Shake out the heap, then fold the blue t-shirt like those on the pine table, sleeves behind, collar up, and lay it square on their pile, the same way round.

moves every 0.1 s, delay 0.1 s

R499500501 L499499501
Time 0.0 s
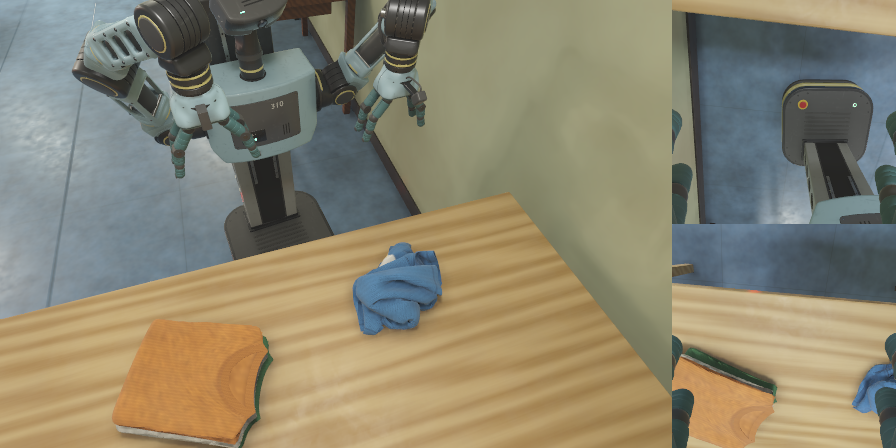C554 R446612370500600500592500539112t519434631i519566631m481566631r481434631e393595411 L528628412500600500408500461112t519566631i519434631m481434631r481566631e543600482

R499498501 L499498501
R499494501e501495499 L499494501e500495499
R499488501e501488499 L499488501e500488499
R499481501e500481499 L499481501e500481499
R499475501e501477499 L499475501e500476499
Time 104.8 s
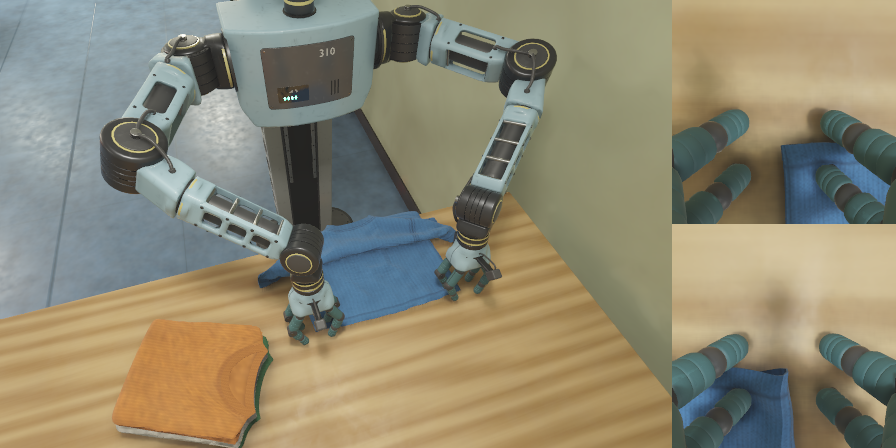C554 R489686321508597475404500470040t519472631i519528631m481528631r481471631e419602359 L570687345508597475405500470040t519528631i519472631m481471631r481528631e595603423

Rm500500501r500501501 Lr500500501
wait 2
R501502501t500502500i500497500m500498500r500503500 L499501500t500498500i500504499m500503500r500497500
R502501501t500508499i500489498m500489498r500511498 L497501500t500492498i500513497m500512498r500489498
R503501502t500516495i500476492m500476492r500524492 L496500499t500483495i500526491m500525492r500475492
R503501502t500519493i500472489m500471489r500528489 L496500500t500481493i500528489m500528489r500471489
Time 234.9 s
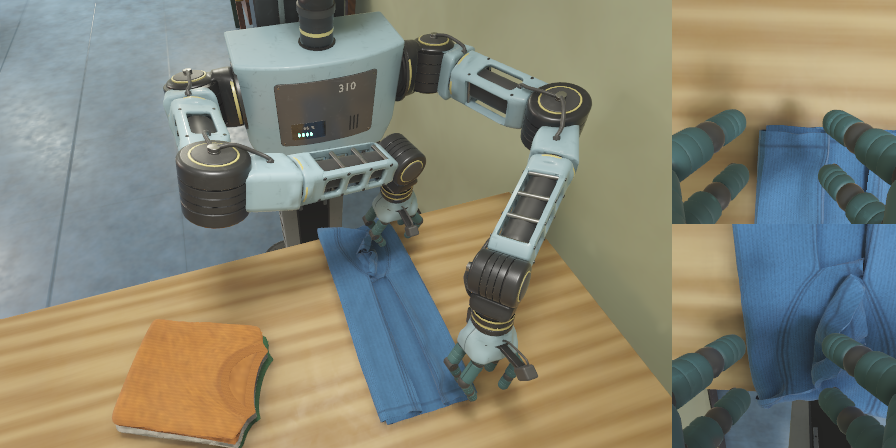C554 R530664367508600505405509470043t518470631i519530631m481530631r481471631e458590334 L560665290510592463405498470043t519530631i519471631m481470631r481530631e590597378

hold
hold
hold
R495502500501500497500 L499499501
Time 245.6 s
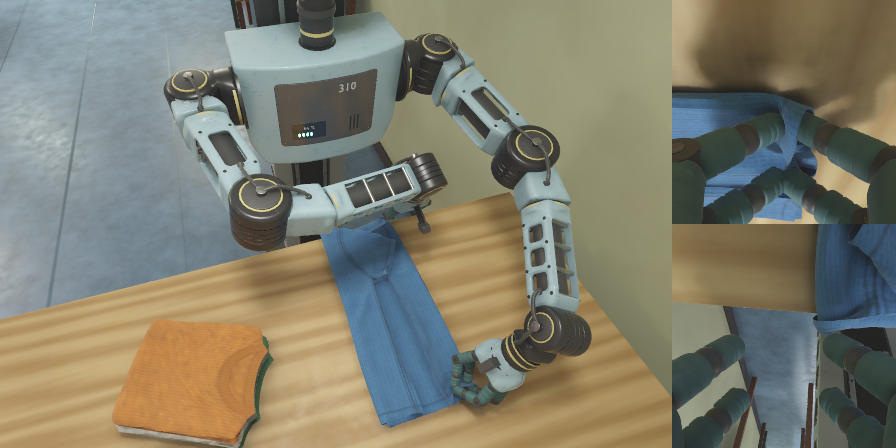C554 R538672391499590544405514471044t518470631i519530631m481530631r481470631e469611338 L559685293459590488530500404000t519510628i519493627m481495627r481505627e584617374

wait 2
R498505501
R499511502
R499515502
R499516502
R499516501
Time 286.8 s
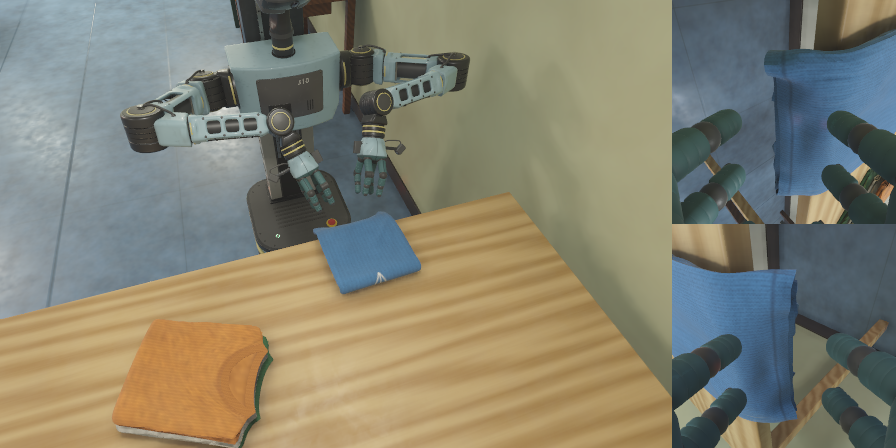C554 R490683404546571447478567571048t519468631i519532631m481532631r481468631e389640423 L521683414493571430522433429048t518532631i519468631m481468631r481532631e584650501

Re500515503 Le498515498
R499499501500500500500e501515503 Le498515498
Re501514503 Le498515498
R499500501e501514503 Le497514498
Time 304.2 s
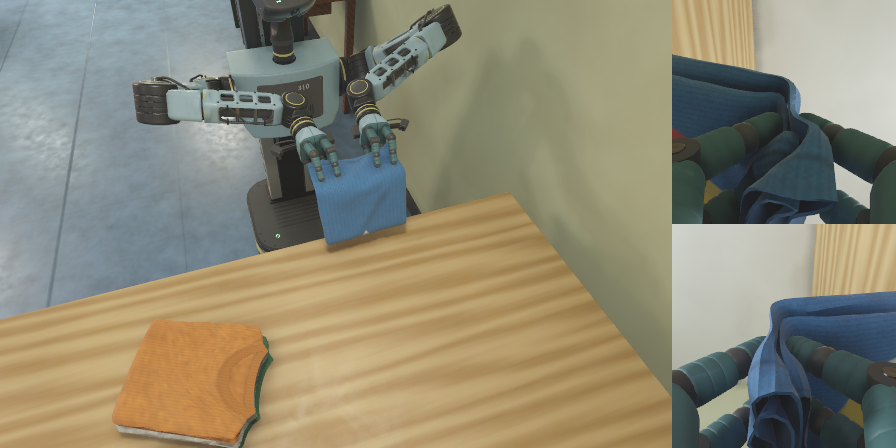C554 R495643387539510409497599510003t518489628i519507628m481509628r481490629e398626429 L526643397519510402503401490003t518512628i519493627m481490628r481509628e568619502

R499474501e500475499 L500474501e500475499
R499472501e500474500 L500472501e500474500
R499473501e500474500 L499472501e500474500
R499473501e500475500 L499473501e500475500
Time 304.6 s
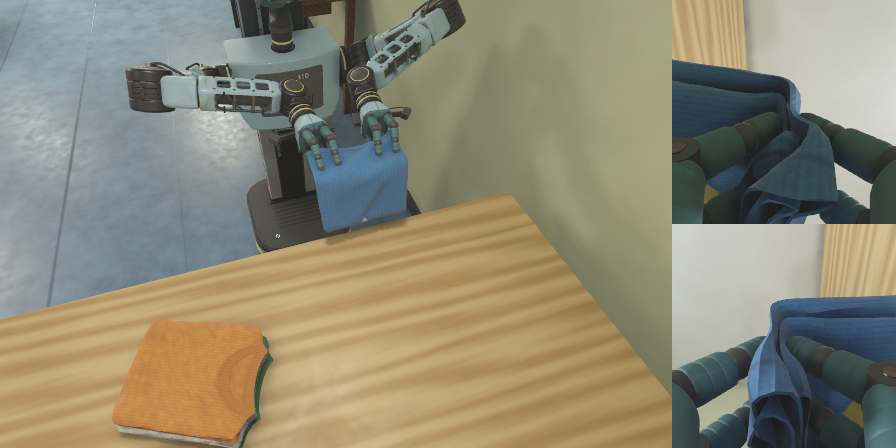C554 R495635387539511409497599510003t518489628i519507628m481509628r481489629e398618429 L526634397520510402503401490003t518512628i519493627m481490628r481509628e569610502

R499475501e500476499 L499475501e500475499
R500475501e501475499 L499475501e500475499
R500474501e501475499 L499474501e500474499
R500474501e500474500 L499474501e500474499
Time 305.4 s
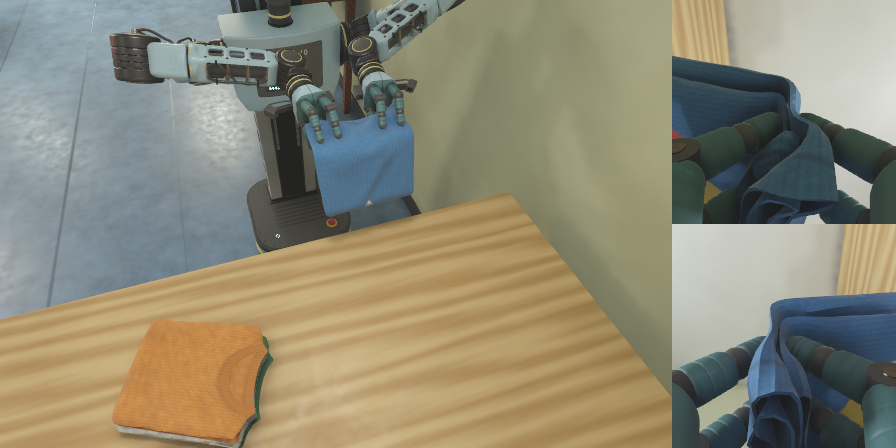C554 R495617387539510409497599510003t518489628i519507628m481509628r481489629e398600429 L526617397520510402503401490003t518512628i519493627m481490628r481509628e569593502

R499474501e500475500 L499473501e500474499
R499473501e500475500 L499473501e500474500
R499475501e500475499 L499475501e500475499
R499474501e500475499 L499474501e500475499
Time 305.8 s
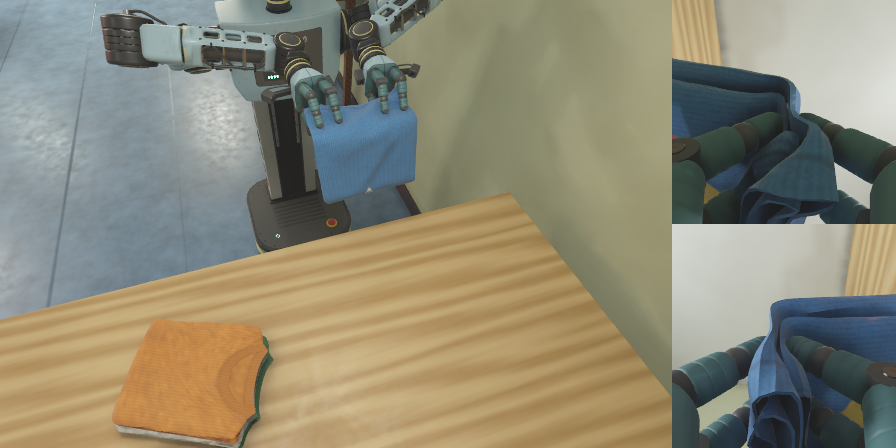C554 R495608387539510409497599510003t518489628i519507628m481509628r481489629e398592429 L526608397520510402503401490003t518512628i519493627m481490628r481509628e569584502

R499474501e500475499 L499474501e501475499
R499473501e500474500 L499473501e500474500
R499474501e501475500 L500474501e500475500
R500475501e501476500 L500475501e500475499
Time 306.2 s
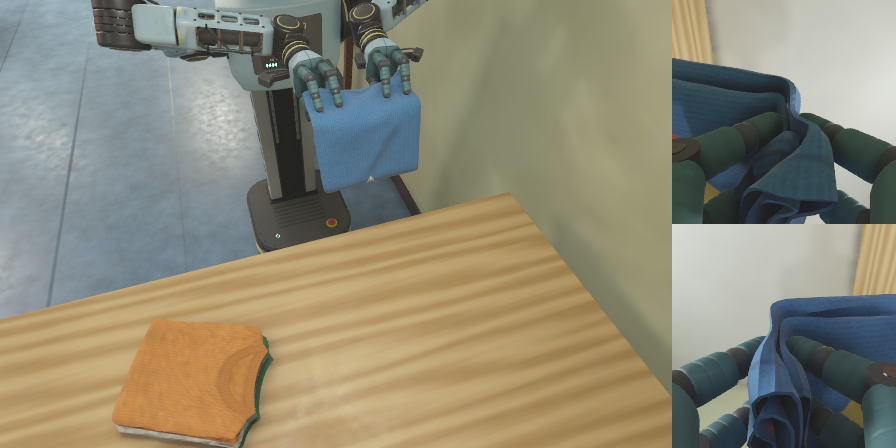C554 R495600387539511409497599510003t518489628i519507628m481509628r481489629e398583429 L526599397520510402503401490003t518512628i519493627m481490628r481509628e569575502

R500478501e501477499 L499478501e501476498
R500482501e501479498 L499482501e500478497
R499487501e501484499 L499487501e500483497
R499491501e500490499 L499491501e500489499
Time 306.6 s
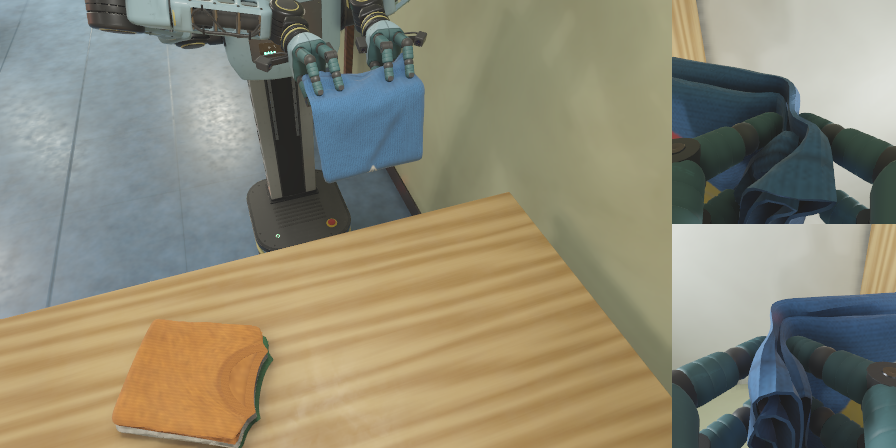C554 R495592387539510409497599510003t518489628i519507628m481509628r481489629e399575429 L526592397519510402503401490003t518512628i519493627m481490628r481509628e569567502

Le500495499
hold
hold
hold
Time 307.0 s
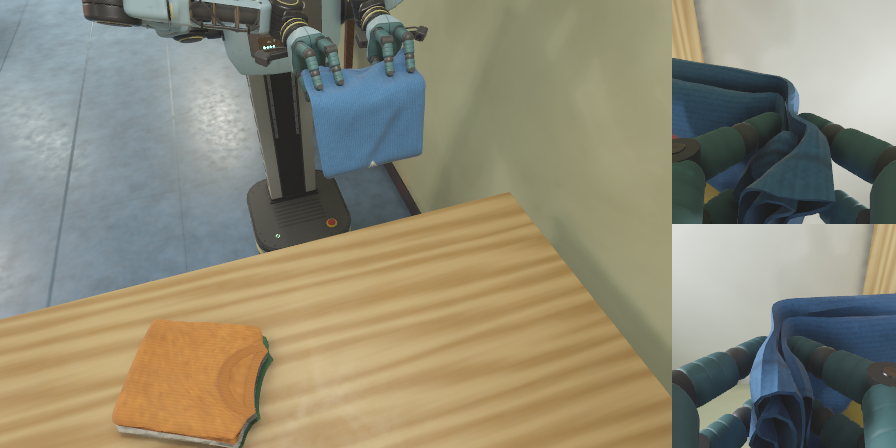C554 R495590387539510409497599510003t518489628i519507628m481509628r481489629e399572429 L526590397519510402503401490003t518512628i519493627m481490628r481509628e569564502

hold
hold
B502497502
B506492504
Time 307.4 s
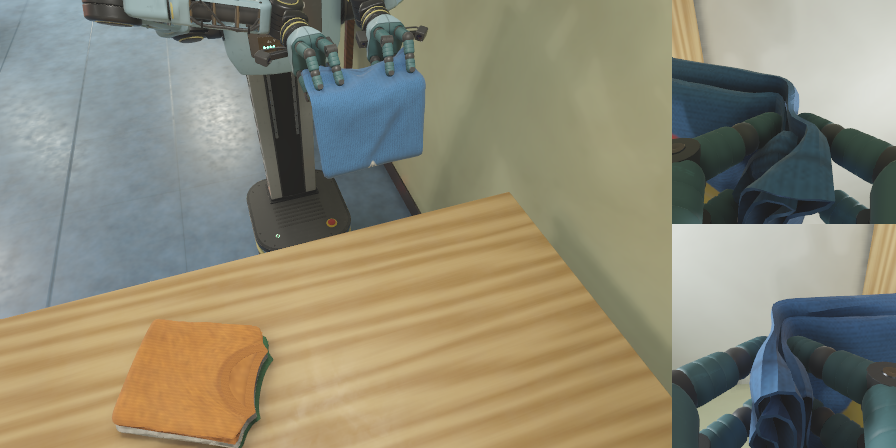C554 R495590387539510409497599510003t518489628i519507628m481509628r481489629e399572429 L526590397520510402503401490003t518512628i519493627m481490628r481509628e569564502

B511486508
B515480511
L497499498 B519474515
R497499500 B524468517
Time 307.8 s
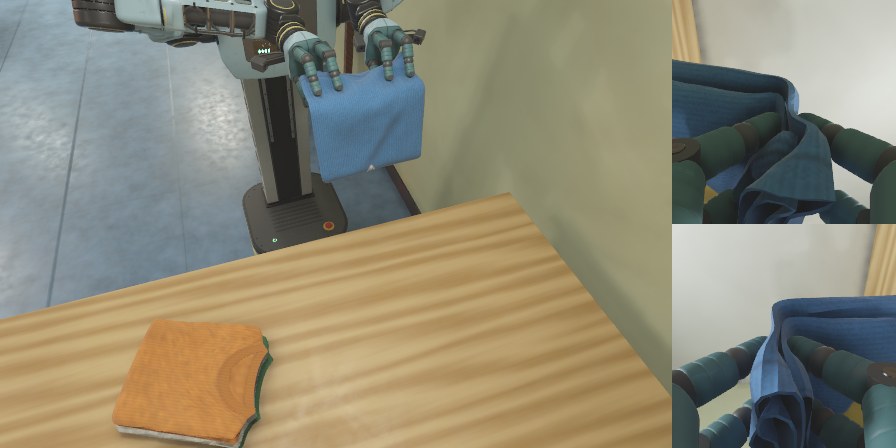C554 R495590383541510409497599510003t518489628i519507628m481509628r481489629e397572422 L525590393522510403503401490003t518512628i519493627m481490628r481509628e565564498

B528464520
B531459522
B534455525
B537452527
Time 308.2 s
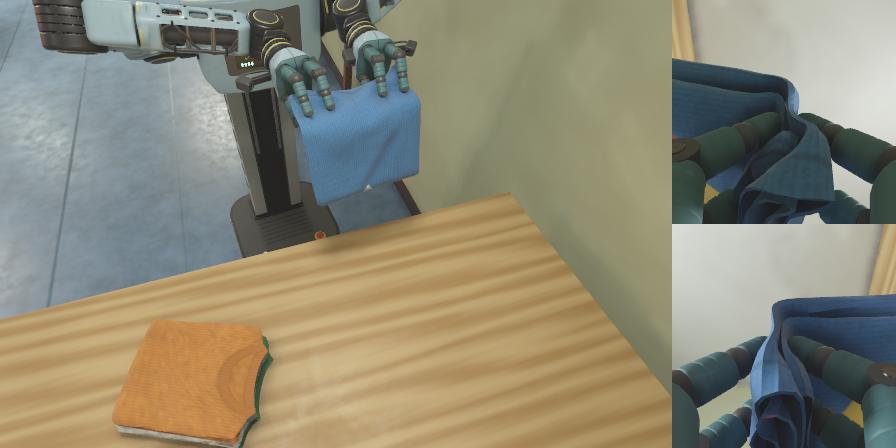C554 R491590367547510412496599510003t518489628i519507628m481509628r481490629e392572403 L521590380528510405504401490003t518512628i519493627m481490628r481509628e555564489

B540449529
B542446530
B543444532
B544443532
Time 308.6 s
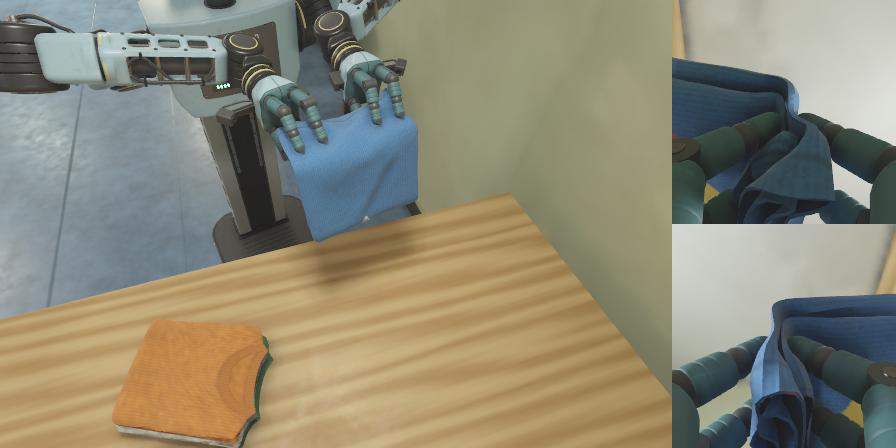C554 R489590350553510416495599509003t518489628i519507628m481509628r481490629e387572376 L518590365535510407505401491003t518512628i519493627m481490628r481509628e543564475

B545442533
B546442533
B545442533
B544443532
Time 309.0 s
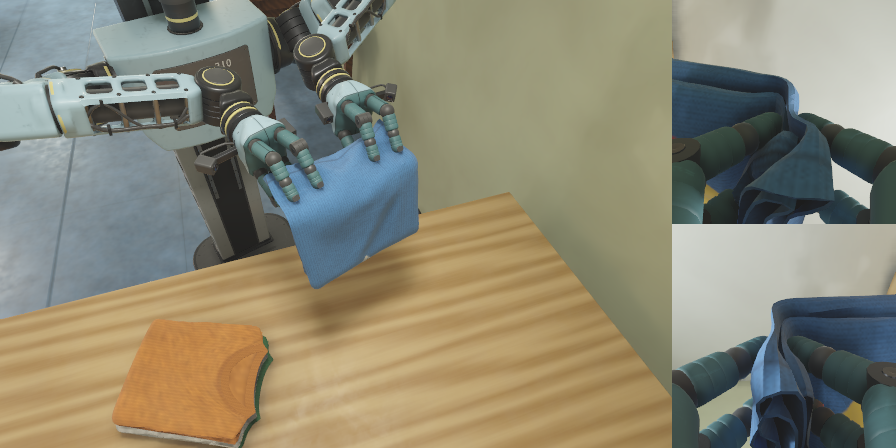C554 R488590325562510422495599509003t518489628i519507628m481509628r481490629e384572344 L515590343545510411506401491003t518512628i519493627m481490628r481509628e529564458

B543445531
B542447530
B539449528
B536453527
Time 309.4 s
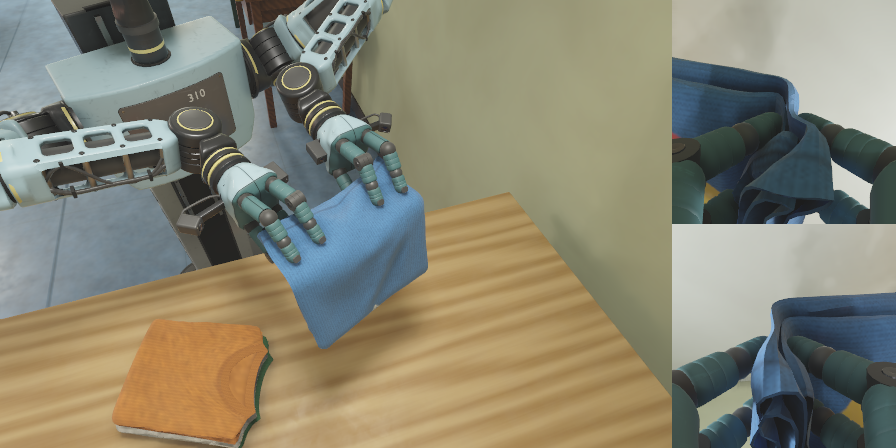C554 R489590304569510428494599508003t518489628i519507628m481509628r481490629e384572313 L514590324553510416506401492003t518512628i519493627m481490628r481509628e518564440

B533457524
B530461522
B527465519
B523470517
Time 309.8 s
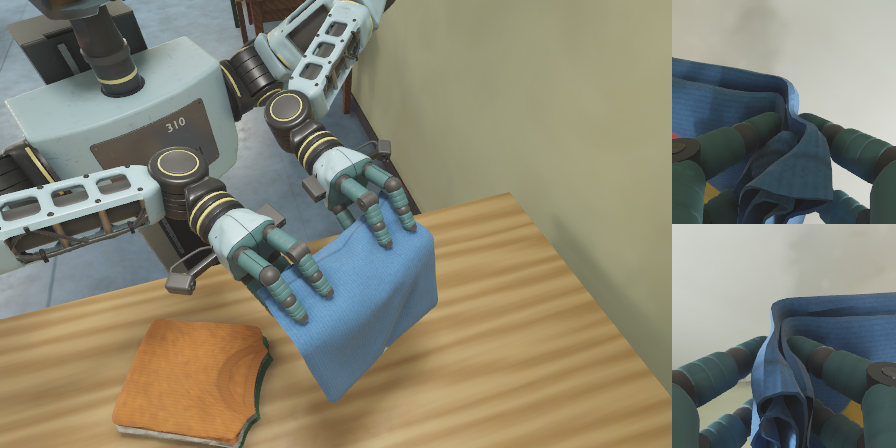C554 R492590288574510433493599508002t518489628i519507628m481509628r481490629e386572288 L515590310559510420507401492003t518512628i519493627m481491628r481509628e511564425

B518475514
B513481511
B509487507
B505494503
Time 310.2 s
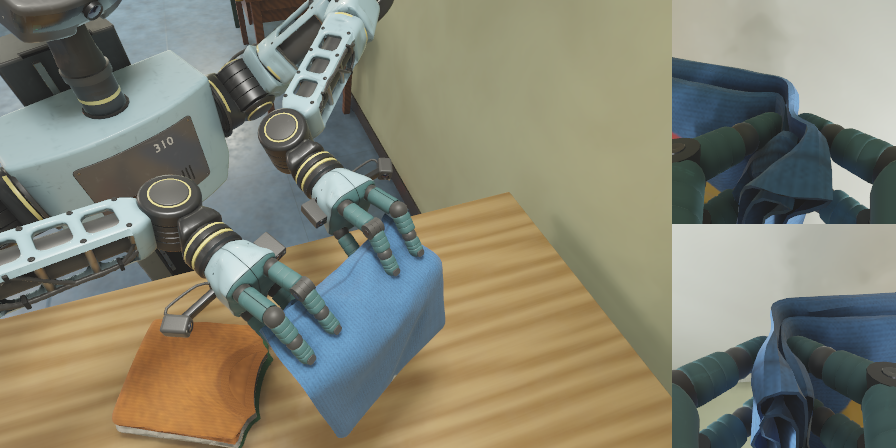C554 R493590279576511436493599508002t518489628i519507628m481509628r481490629e388572274 L516590302562511422507401492003t518512628i519493627m481491628r481509628e507564416

hold
hold
hold
hold
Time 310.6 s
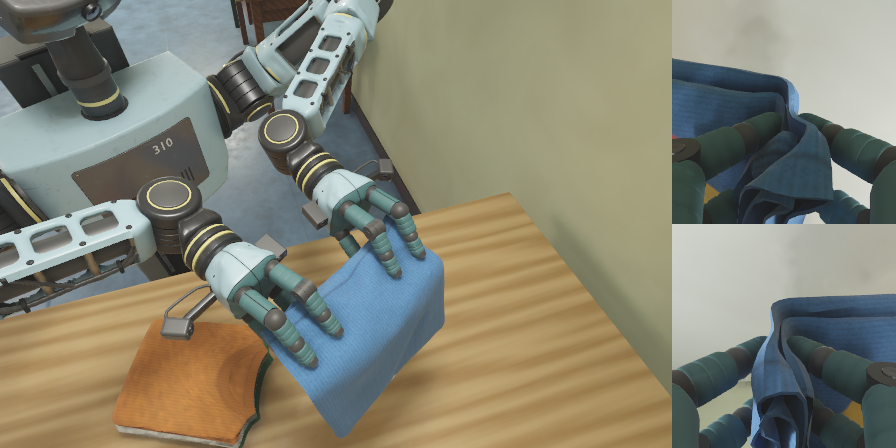C554 R494590279577510437493599508002t518489628i519507628m481509628r481490629e389572272 L516590302562510422507401493003t518512628i519493627m481491628r481509628e506564415

hold
hold
hold
hold
R494500501501499502500 L494500502502499502500
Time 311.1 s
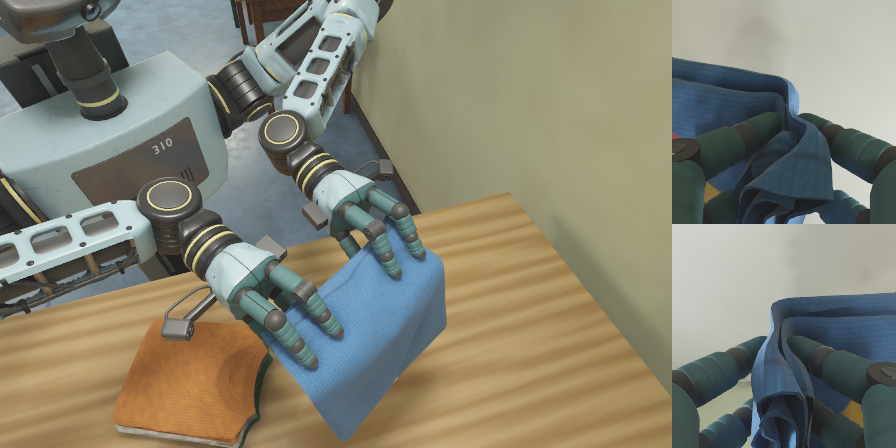C554 R494590279577511437493599508002t518489628i519507628m481509628r481490629e389572272 L517590302562510422507401492003t518512628i519493627m481491628r481509628e507564415

R490501500503497504500 L489502502503498504500
R485502500505497505500 L483503502505497505500
R483503499506497506500 L480504503506496506500
R482504500506497506500 L479504503507496507500i500529480
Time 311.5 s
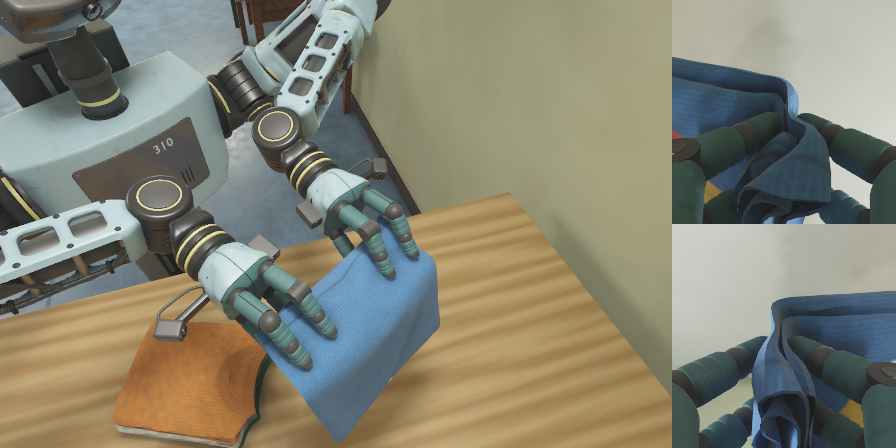C554 R491591279578515439489599510002t518489628i519507628m481509628r481490629e385572271 L514590302563515424511401490003t518512628i519493627m481490628r481509628e505563414

R482504500506496507500 L479504504507496507500
R482505501506496508500 L478505503507496508500t501479489
R481505501507496509500 L477505503507496509500e488488489
R479505501507496509500m500468478 L475506503508496510500
